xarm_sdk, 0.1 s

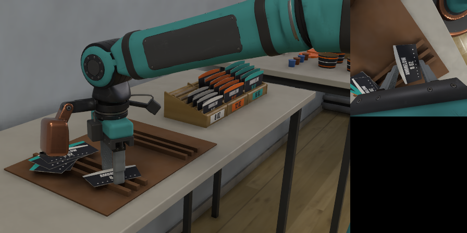R 517 -7 24, 0 0 -100, -86 50 0, 55. Camera 16 602 430, 48 -81 -34, -86 -51 2
arm.set_servo_cartesian([517.1, -6.6, 24.0, 180.0, 0.1, -120.2])
arm.set_gripper_position(424)

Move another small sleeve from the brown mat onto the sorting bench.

arm.set_servo_cartesian([517.2, -6.6, 25.4, 180.0, 0.1, -120.2])
arm.set_gripper_position(363)
